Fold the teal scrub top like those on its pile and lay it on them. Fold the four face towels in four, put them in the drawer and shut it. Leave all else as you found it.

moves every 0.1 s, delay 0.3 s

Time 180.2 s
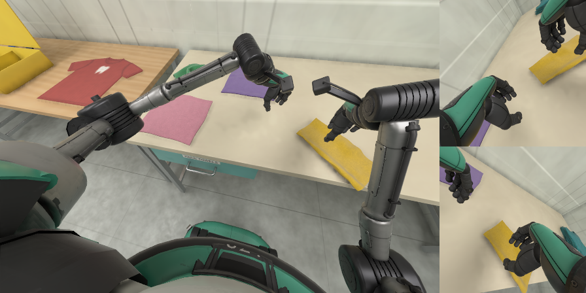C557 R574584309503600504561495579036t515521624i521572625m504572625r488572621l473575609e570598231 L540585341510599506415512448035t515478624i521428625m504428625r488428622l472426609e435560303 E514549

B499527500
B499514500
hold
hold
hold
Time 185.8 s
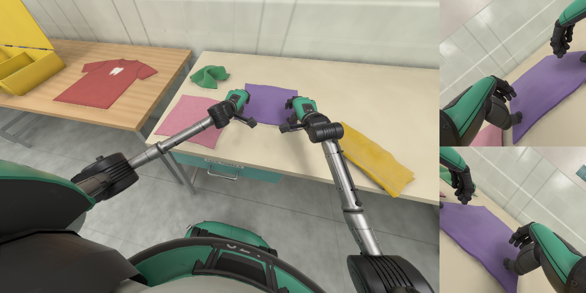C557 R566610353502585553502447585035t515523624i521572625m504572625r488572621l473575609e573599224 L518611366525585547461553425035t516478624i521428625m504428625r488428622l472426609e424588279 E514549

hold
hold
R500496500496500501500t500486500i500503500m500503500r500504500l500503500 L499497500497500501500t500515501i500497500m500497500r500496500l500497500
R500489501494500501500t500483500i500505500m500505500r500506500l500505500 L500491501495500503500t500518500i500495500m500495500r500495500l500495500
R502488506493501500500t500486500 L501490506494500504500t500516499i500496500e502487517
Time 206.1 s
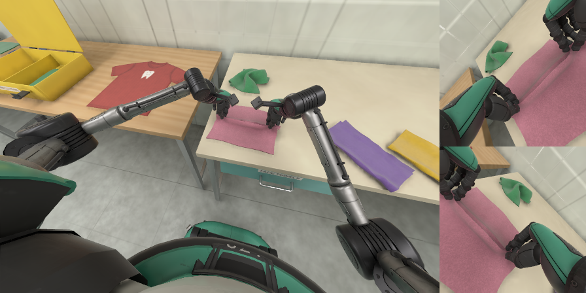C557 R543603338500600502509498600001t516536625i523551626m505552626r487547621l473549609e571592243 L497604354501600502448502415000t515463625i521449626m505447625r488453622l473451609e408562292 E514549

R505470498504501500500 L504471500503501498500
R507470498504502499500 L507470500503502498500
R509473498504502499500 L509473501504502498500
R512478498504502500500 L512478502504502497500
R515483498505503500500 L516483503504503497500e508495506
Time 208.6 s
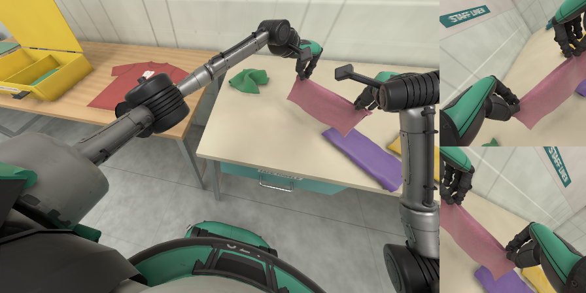C557 R601576324526592528564462567000t513538624i523551626m505553626r487547621l473549609e588591226 L574577365536593512413538468000t517462625i522449626m505447625r488453622l473451609e470549301 E514549

R479521485502501498500 L480523486
R474521486 L474523486500500498500
R476520486 L475521486
R478519487 L477520486
R479518487 L478520486
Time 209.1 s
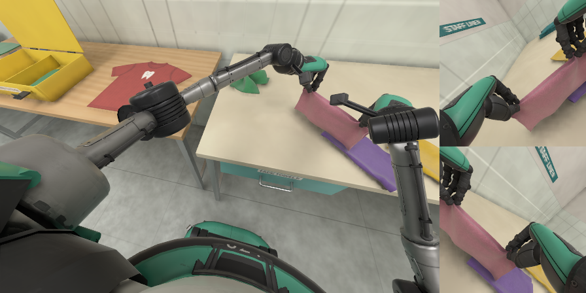C557 R598585316531590530565457562000t513538624i523551626m505553627r487547621l473549609e585596213 L573586358541590513414543472000t517461625i522448626m505447625r488453622l473451609e459557302 E514549

R480518488e495503485 L478519488e475518494
R481518489e496502486 L480519489e479516494
R483519489498500501500 L482520489499500502500
R484519490498500502500 L483519490499500503500
R484517490498500503500 L484518491499501503500
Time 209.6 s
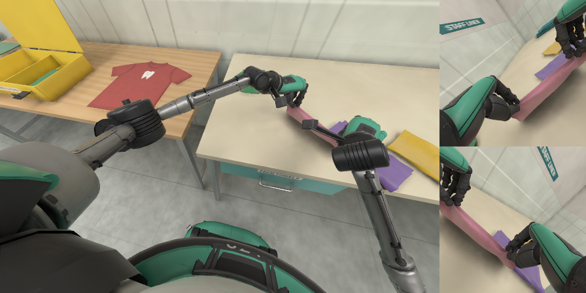C557 R586595309531590530565456562000t513538624i523551626m505553627r487547621l473549609e581598204 L561596351542590514414544472000t517461625i522448626m505447625r488453622l473451609e445565300 E514549

R485516491497500503500 L485515491499501503500
R485514491496500503500 L485514491498500504500
R486512491497500503500 L485512491498500505500
R486511491497500503500 L486511491498500505500
R487509492496500503500 L487509492499500505500
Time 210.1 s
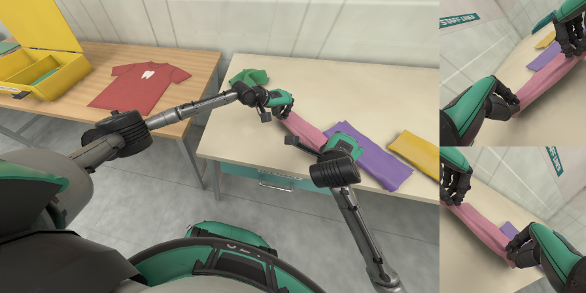C557 R578605304528592526567462564000t513538624i523551626m505553626r487547621l473549609e576599199 L553606346537592512412539472000t517461625i522448626m505447625r488453622l473451609e437568298 E514549

R492505495 L492505495499500503500
R497501499499500501500 L497502499
R500500500
hold
Rt506535482i496479490 Lt503465482i497521490
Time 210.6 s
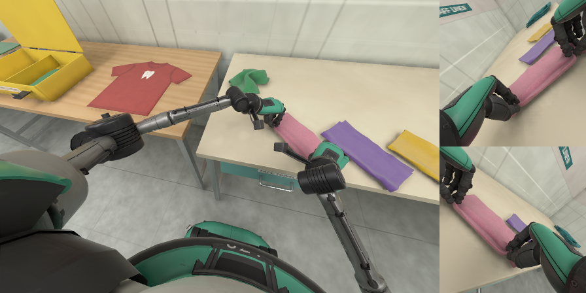C557 R571610300524595522568468566000t513538624i523551626m505553626r487547621l473549609e574600198 L546610342531595510410532471000t517462625i522449626m505447625r488453622l473451609e433569298 E514549

Rt505524489i497488495m500495496r499506501l498505501 Lt501476489i498512494m500503497r499494501l498494501
Rt503502498i499506499m499509499r500513501l497516501 Lt499498497i499494499m499491499r499483502l497483501
Rt502485500i499519499m500513499r500523501l499522500 Lt499515499i499482499m499483500r500481500l499479500
Rt502481501i499519499m500516499r500516500 Lt499519500i499482499m500484500r501483499l501481499
Ri499516499m500512500r501508499 Lt499517501i500485499l503492499
Rt500494500i500506500m500506500r501505499l502504499 Lt500507501i500494500r500494499l501496499
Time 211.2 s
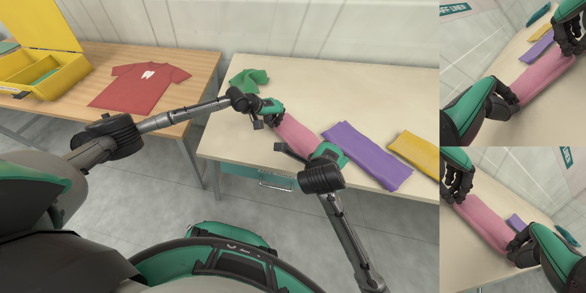C557 R571610300523595522569468566004t513538623i521556626m504559626r487556622l470560610e573600198 L546611342530595509410532471003t516461623i521444626m504441624r487442623l470440610e433569298 E514549

Ri501500500m500501500r500504500 Lt500501501i500499501m500499501
Rt500501500 Lm500500501
Ri500499500l500501500 Lt500499500
Li500501500
hold
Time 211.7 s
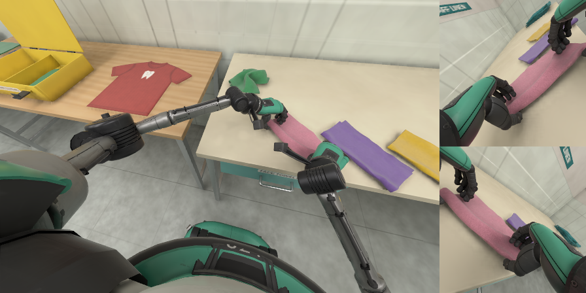C557 R571610300523595521569468566036t515522624i521572625m504572625r487572622l473574609e573600198 L546611342530595509410532471036t515478625i521427626m504428626r487427621l472426609e433569298 E514549

hold
R499498499499500502500 L498498499500500502500
R497495499497500504500 L497495498499500505500
R497490499494500506500 L497490498498500507500
R498484500492500508500e496503522 L498484498497499509500
R502477504491498509500e498502530 L499477499497497509500
R506471509492495508500e500500538 L498471501497494508500
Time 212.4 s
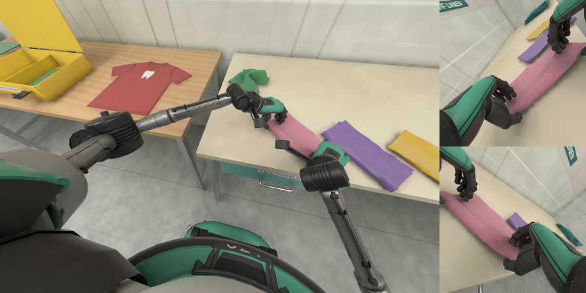C557 R570608300518597517570475567035t515522624i521572625m504572625r487572622l473574609e572601201 L545609342524597508408526471035t515478625i521428626m504428626r487427621l472426609e434567299 E514549

R504467519493491506500 L488467507497489507500
R500466528495486504500 L476467512498485506500
R498471534497483502500 L467473515498483504500
R497480533499483501500 L466480514498483503500
R498489521501490500500 L478489509499489502500
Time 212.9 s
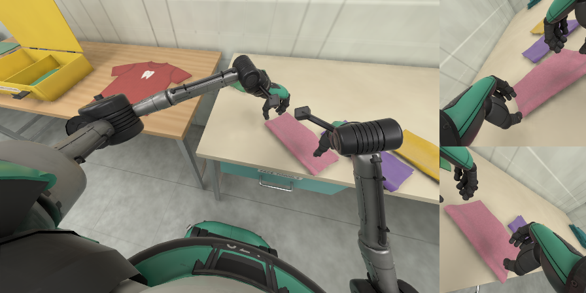C557 R571593307504600505563494578035t515522624i521572625m504572625r487572622l473574609e572600222 L539593344510599505411511455035t515478625i521428626m504428626r487427621l472426609e433558303 E514549

R500497507501497500500
hold
hold
B501501500
B505508500
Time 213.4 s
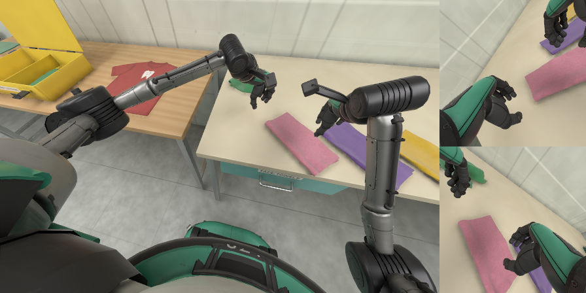C557 R570587316502600504549495587035t515522624i521572625m504572625r487572622l473574609e573597232 L530588348507600505420508441035t515478625i521428626m504428626r487427621l472426609e428556303 E514549

B513521500
B521533500
B525539500
B525539500
B521532500
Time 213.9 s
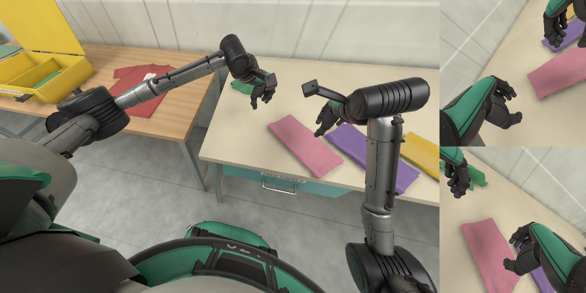C557 R570587316502600505550495587035t515522624i521572625m504572625r487572622l473574609e572597233 L530588348506600505419508441035t515478625i521428626m504428626r487427621l472426609e427556304 E514549

B513519500
hold
hold
hold
R499499500
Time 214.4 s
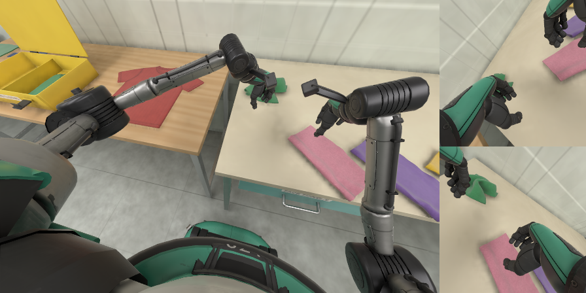C557 R571587316503600504550495587035t515522624i521572625m504572625r487572622l473574609e574596231 L530588348507600504419508441035t515478625i521428626m504428626r487427621l472426609e429555302 E514549

hold
hold
hold
hold
hold
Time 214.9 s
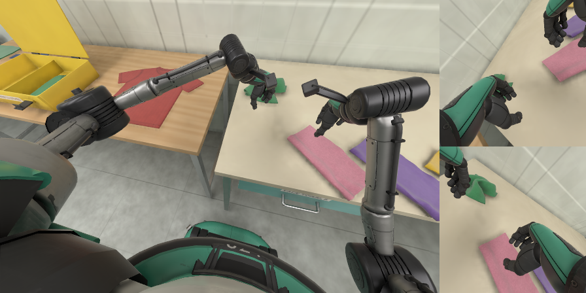C557 R570587316503600504550495587035t515522624i521572625m504572625r487572622l473574609e574597231 L530588348506600504419508441035t515478625i521428626m504428626r487427621l472426609e428556303 E514549

hold
R497501509502498499500 L496500502500499500500
R496502517504495499500 L493501504500498500500
R495503522505494499500 L491502505500497500500
R494503524506493499500 L490502506500497500500
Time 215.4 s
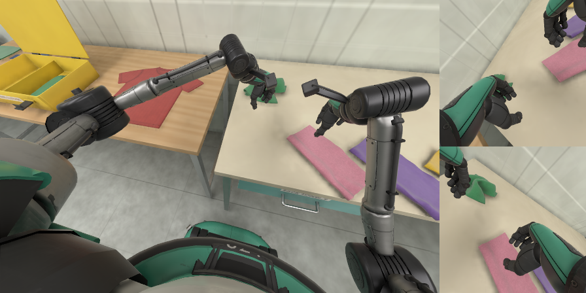C557 R570587317503600505549494587035t515522624i521572625m504572625r487572622l473574609e573597232 L529588348506600505420508441035t515478625i521428626m504428626r487427621l472426609e428556303 E514549

R493503526507493499500 L489501507500497500500
R493504528507492498500 L489501507500497500500
R492504530508491498500 L488502507501497500500
R492504532509491498500 L487502507501496500500
R492504533509491498500 L486502508500496499500
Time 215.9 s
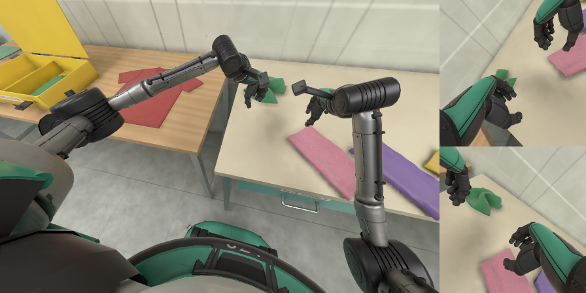C557 R567589331504599516536484592035t515522624i521572625m504572625r487572622l473574609e573596235 L524589351506600505423508437035t515478625i521428626m504428626r487427621l472426609e424556302 E514549

R492505534509490498500 L486502508500496499500
R492505535509490498500 L486503508500496500500
R492505536509490498500 L487503508500496500500
R491505536509490498500 L486502509500496500500
R491505536510490499500 L485502509500496500500
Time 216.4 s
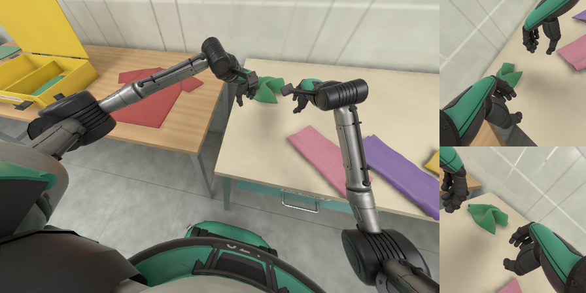C557 R562592352504594533517467593035t515522624i521572625m504572625r487572622l473575609e573594239 L516591356507600506428509431035t515478625i521428626m504428626r487427621l472426609e419556300 E514549

R492505535510490499500 L486502508500496500500
R492506534509491498500 L486503508501496500500
R493510532506494499500e505486518 L487502508501496500500
R494515530e504484520 L487502507500496500500
R496517528e502483520 L487502507500496500500
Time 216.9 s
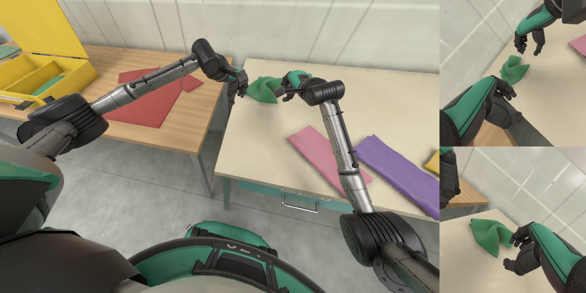C557 R558595370500589546501454589035t515522624i521572625m504572625r487572622l473575609e572589247 L509592361506600507433510426035t515478625i521428626m504428626r487427621l472426609e415557298 E514549

R495517525e496484520 L488502507500497500500
R497516521e492488517 L489502507500497500500
R497517517 L490502506500497500500
R498519511 L491502505500497500500
R500519505 L492500504
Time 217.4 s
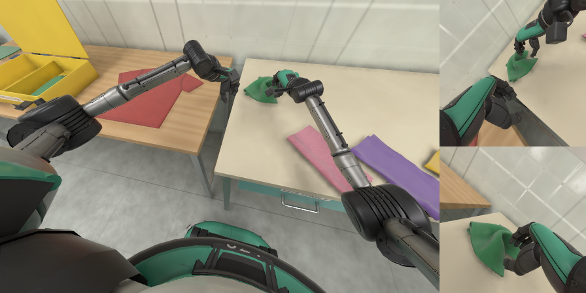C557 R556604385499588548499452588035t515522624i521572625m504572625r487572622l473575609e572581258 L502593365506600508439510422035t515478625i521428626m504428626r487427621l472426609e412556297 E514549

R500512501 L496500502500499500500
hold
Rt500498500 L500500500
Rt500497500
Rt500496500
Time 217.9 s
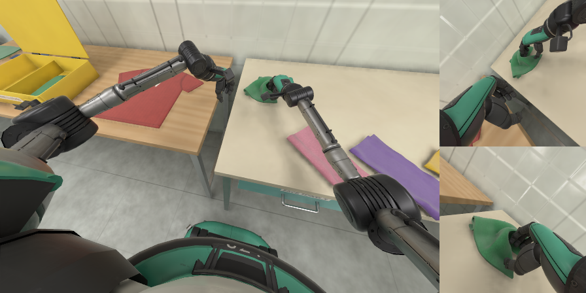C557 R556610388499588548499452588033t515524624i521572625m504572625r487572622l473575609e569579261 L499594367506600508441510420035t515478625i521428626m504428626r487427621l472426609e411556297 E514549

Rt500496501
Rt501495501 L500499501
L499499501
hold
Rt501494501 L500500500
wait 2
R506503496t501494501
R511504492t501493501
R515504488
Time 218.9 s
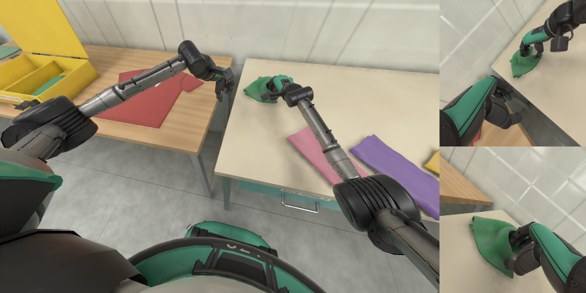C557 R556610388499588548499452588034t515523624i521572625m504572625r487572622l473575609e569579261 L499594367506600508441510420035t515478625i521428626m504428626r487427621l472426609e411556296 E514549

R517504486t498492501
R519504484
R519505483t497492501
R518505481t497492501
R517505479t497492501
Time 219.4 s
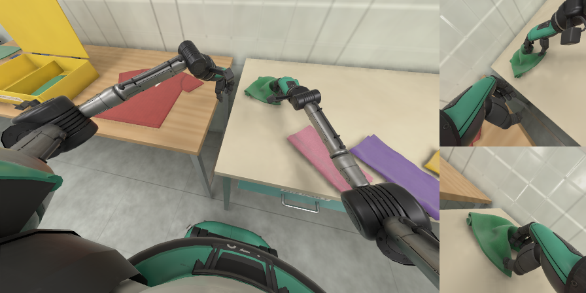C557 R563610382499587549499451587034t517523624i521572625m504572625r487572622l473575609e575582255 L499594367506600508441510420035t515478625i521428626m504428626r487427621l472426609e411556297 E514549

R514505477t497491501
R512505475t497490501
R510505475
R509505475
R508505477t498489501
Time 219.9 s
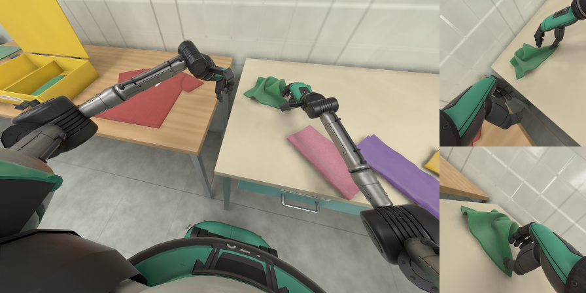C557 R570610373499587549499451587033t515524624i521572625m504572625r487572622l473575609e583586244 L499594367506600508441510420035t515478625i521428626m504428626r487427621l472426609e411556297 E514549

R508505479
R507505481t499488501
R506505484
R504505490
Rt500488501
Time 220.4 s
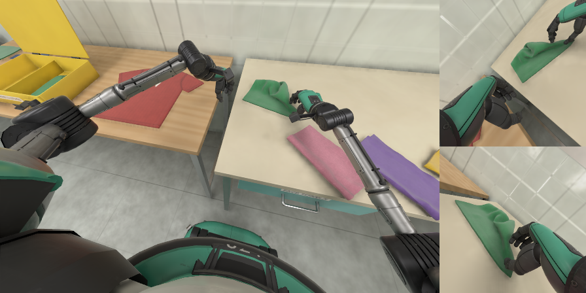C557 R574610361499587549499451587034t514524624i521572625m504572625r487572622l473575609e589588233 L499594367506600508441510420035t515478625i521428626m504428626r487427621l472426609e411556297 E514549

Rt500488501
hold
hold
Rt500487500
Rt500486500i500501500m500501500r500501500l500501500 Lt500501500l500499500
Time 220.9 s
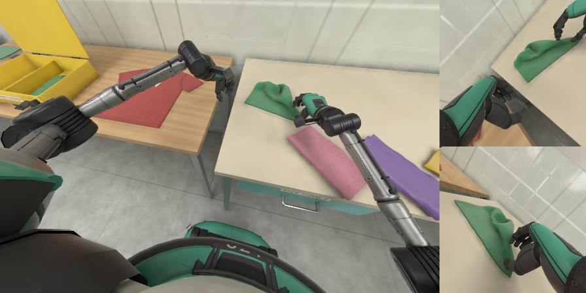C557 R575610358499587549499451587035t514522624i521572625m504572625r487572622l473575609e590589231 L499594367506600508441510420035t515478625i521428626m504428626r487427621l472426609e411556297 E514549

R500506499497500500500t501482500i500505500m500505500r500505500l500505500 L505501503500501500500t500505500i500495500m500495500r500495500l500495500
R500506500495500500500t501482500 L511503507500502501500
R501507501494500500500t501482500 L516504510499503501500e517498509
R501507501493501500500 L519505511499504501500e520497510
R501508501492501499500t501484500 L521505512499504501500
R500508501491500500500t500493501i500499500r500497500l500497500 L522506513498505501500
R500509501491500500500t500505500i500496500m500498500r500495500l500495500 L524506515499505501500
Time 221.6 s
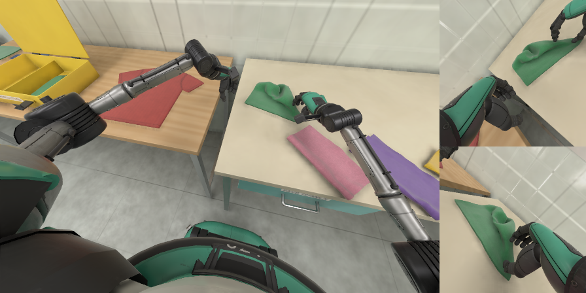C557 R575610359499591542499458591045t515517624i521577625m504577625r487577622l473579609e591587234 L505595370505600506437508422045t515483624i521423626m504423626r487423621l472421609e418556300 E514549

R500508502491500500500t501514498i500492499m500496499 L526506516499505501500
R500508503491500500500t501519497i500490499m500494499r500496500l500497500 L526506516499505502500
R500505504491500500500t501510499m500495499r500496500l500496500 L526507516499506502500
R500503503491500499500t500501501i500497500m500496500r500494500l500494500 L525509515499505501500
R500501503491501499500t499496502m500497500r500494500l500494500 L523511514
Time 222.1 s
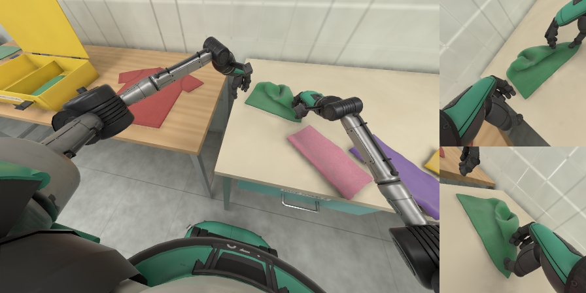C557 R575612359499596527499473596026t516530622i521569624m504573624r487572622l472574609e590584240 L517599378503600503430504428045t515483624i521423626m504423626r487422621l472421609e435555305 E514549

R500502503491501500500t499494502m500498501r500495500l500495500 L521513513501501500500
R500502503492500500500t499494502m500498501r500497500l500496500 L519515513
R500502502493500500500t499494502i500500501r500498500 L517516511
R500503502493500500500r500498500l500498500 L515516509
R500503501493500500500m500499500r500498500l500498500 L509517506
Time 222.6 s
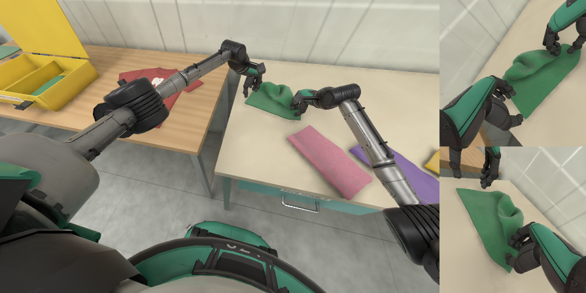C557 R575612360500599511500489599020t516533622i521566624m504568625r487564622l472566609e588579249 L529606385501600501426502432045t515483624i521423626m504423626r487422621l472421609e457552305 E514549

R500503501494500499500m500499500r500498500 L503517502e534489489
R500504501496500499500i500499500m500498500r500498500l500498500 L500512501e521493492
Le508498497
L500504500500500500500
hold
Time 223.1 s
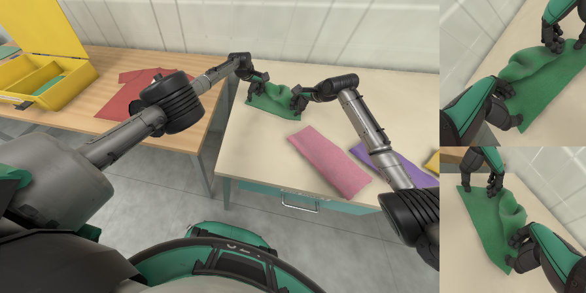C557 R575613361500600501500499600022t515529624i521565625m504566625r487561622l472563609e586576254 L533614387501600502427502432045t515483624i521423626m504423625r487422621l472421609e475547300 E514549

Rt500499500 Lt500498500i501502500m500502500r500501500l500503500
Rt501508498i500495499m500497499 Lt500494500i500506500m500505500r500505500l500506500
Rt502520494i500489497m500494498 Lm500505500l500506500
Rt503530488i499484494m500491497r500499500 Li500507500m500505500r500505500l500506500
Rt503525489i499486495m500492498r500498500l500498500 Lt501495500i500507500m500505500r500504500l500506500
Rr500498500l500497500 Li500507500m500505500r500504500l500505500
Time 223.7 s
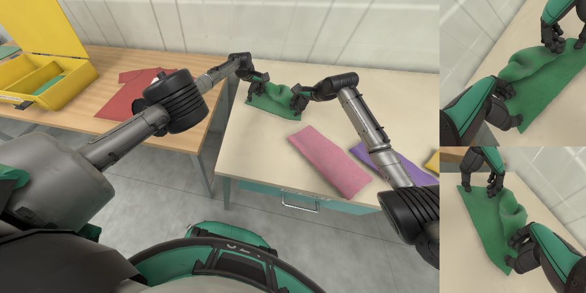C557 R575613361500600500500500600015t516533623i521562625m504563624r487560622l472562609e586576254 L534613387501600502426502432040t514481624i521427626m504426625r487425621l472426609e476547300 E514549

Rt503521490i500486495m500494499r500497500l500497500 Lt501495500i500507500m500505500r500504500l501505500
R501502500t503522489i500484494m501494498r500497500l500497500 Lt500495500i500507499m500505500r500504500l501505500
Rm501493498 Lt500495500i500508499m500505500r500504500l500505500
Rt503522489i499483494r500498500l500498500 Lt500494500i500507500m500505500r500504500l500504500
Rt502523489 Lt500494500i500505500m500505500r500504500l500504500
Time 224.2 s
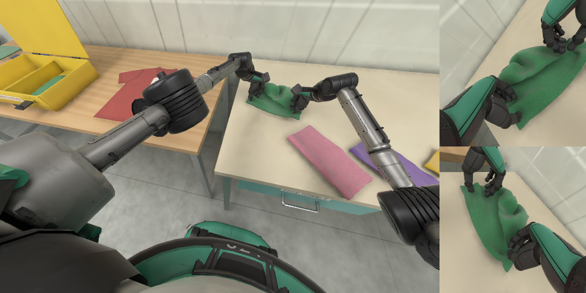C557 R575613361500600500500500600001t516543621i521559624m504557623r487557622l472559609e586576254 L534613387501600502426502432026t515476625i521436626m504434625r487432621l473434609e476547300 E514549

Rt502524488i499482493m500493497r500498500l501498500 Lt501494500i500506500m500505500r500504500l500504500
Rm500492497r500498500 Lt501494500i500507500m500505500r500504500l500504500
Ri498481493l500498500 Lt500494500i500507499m500505500r500504500l500504500
Rt502525487 Lt500494499i500507498m500505500r500504500l500504500
Rm500492497r500499500 Lt500494499m500505500r500504500l500504500
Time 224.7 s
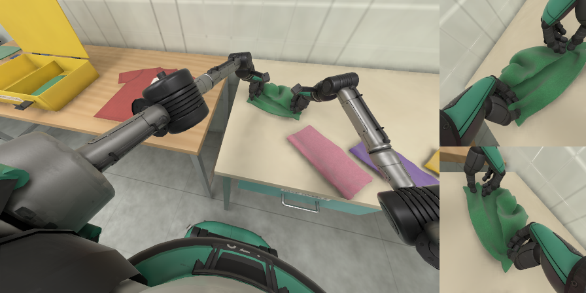C557 R575613361500600500500500600000t517542621i523558625m504556624r487554622l473556609e586576254 L534613387502600502426502432008t515468625i521446626m504443625r487439621l472442609e476547300 E514549

Rt503526487i499481492l500499500 Lt500497499i500502499m500505500r500505500l500505500
Rm501492497r500499500 Lm500506499r500505500l500505500
Rt503527486i499480492r500499500l500499500 Lt500494499i499502499m500501499r500506500
Rm501492496r500499500l500499500 Lt502480494i499509496m500504497r500507500
Ri495481492m500492496r500499500 Lt503468487i498516493m501507496
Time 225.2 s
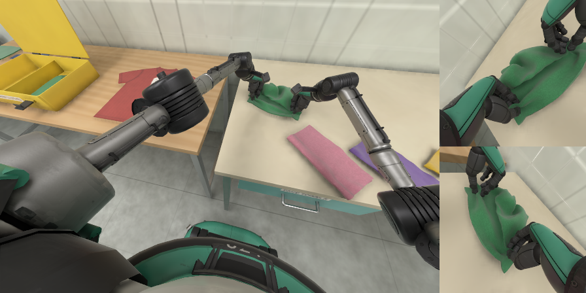C557 R575613361500600500500500600000t517542622i522558625m503555624r487552622l472554609e586576254 L534613387502600502426502432004t515468625i522449626m504448626r487445621l472448609e476547300 E514549

Rt500528486i491483493m500492496r500499500l500499500 Lt505463482i498520491m501510495
Rr500499500 Lt504464482
Ri496481492
Ri498479491r500499500l501499500 Lt504464482i497521490
Rt503528485m501491496 Lm500510495
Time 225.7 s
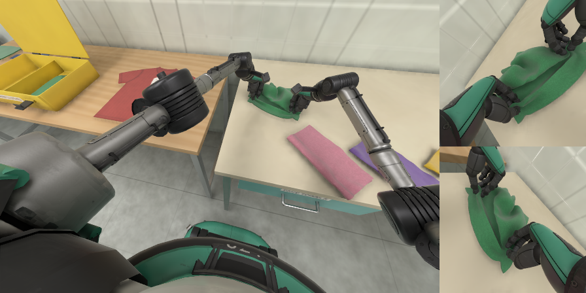C557 R575612361500600500500500600000t515543622i522557626m503554624r487551622l472553609e586576254 L534613387502600502426502432001t515464625i522449626m504449625r487453622l472451609e476547300 E514549

Rt503528485
Lt505463482
Lm502510495
Li497522490m503510495
hold
